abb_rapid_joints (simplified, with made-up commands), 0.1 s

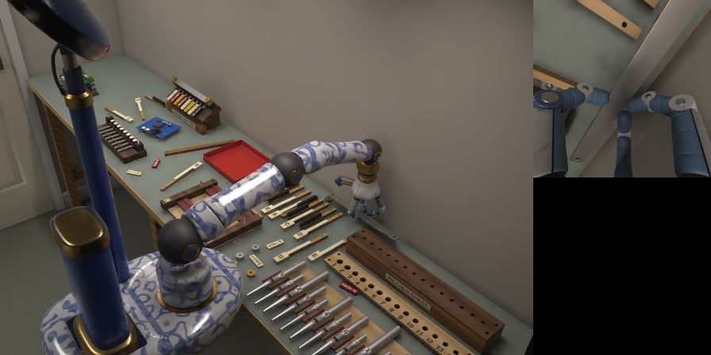R joints -1 71 -3 36 3 71 -1, 717 7 39, 3 0 -100, 100 1 3, 20, tips 0 -26 132, 8 10 130, -11 10 129. Torso joints 579. Base. Camera -346 -938 1153, 48 67 -57, 81 -59 -2
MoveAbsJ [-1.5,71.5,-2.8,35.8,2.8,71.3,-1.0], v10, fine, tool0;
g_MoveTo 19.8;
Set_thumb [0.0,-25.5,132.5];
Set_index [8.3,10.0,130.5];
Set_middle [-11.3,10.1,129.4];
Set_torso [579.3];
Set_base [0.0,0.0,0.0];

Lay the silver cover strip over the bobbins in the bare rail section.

MoveAbsJ [-2.3,67.6,-2.9,41.1,2.8,69.9,-0.4], v300, fine, tool0;
g_MoveTo 5.4;
Set_thumb [0.0,-16.1,128.0];
Set_index [5.3,1.9,126.2];
Set_middle [-9.9,4.6,126.7];
Set_base [0.0,0.1,0.0];
